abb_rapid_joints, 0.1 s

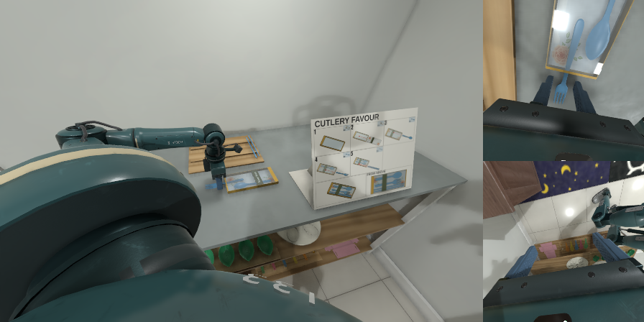R joints 13 135 -42 115 -41 53 104, 286 -481 166, 8 16 -98, -87 49 1, 107. L joints -17 81 4 116 -104 83 -5, 330 426 18, -1 1 -100, -51 -86 0, 40. Torso joints 327. Base. Head 45 40. Camera 89 60 485, 54 54 -64, 71 -71 0
T_ROB_R: MoveAbsJ [12.5,134.7,-41.7,114.9,-41.2,53.3,103.6], vmax, fine, tool0;
T_ROB_R: g_MoveTo 107.5;
T_ROB_L: MoveAbsJ [-16.7,80.7,3.9,116.2,-103.9,83.0,-5.0], vmax, fine, tool0;
T_ROB_L: g_MoveTo 39.8;
Set_torso [326.9];
Set_base [0.0,0.0,0.0];
Set_head [45.1,40.0];

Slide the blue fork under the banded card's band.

T_ROB_L: MoveAbsJ [-30.3,75.7,19.9,118.0,-106.1,86.1,-8.0], vmax, fine, tool0;
Set_base [-0.1,0.0,0.0];
